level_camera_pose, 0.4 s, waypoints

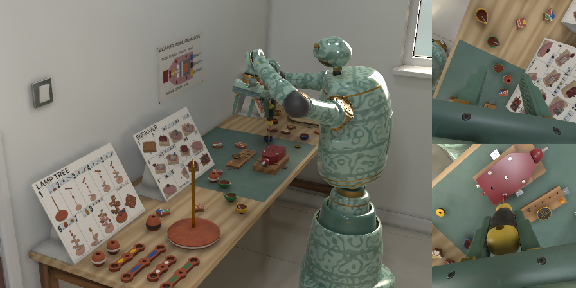R 253 839 2444, 4 100 -4, -75 0 -66, 31. L 104 704 2065, -24 96 -14, -95 -20 22, 48. Base. Camera 1079, 0 38 93, 100 -1 0
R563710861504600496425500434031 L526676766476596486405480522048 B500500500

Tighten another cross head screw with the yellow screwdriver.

R563713861504600496422500437000
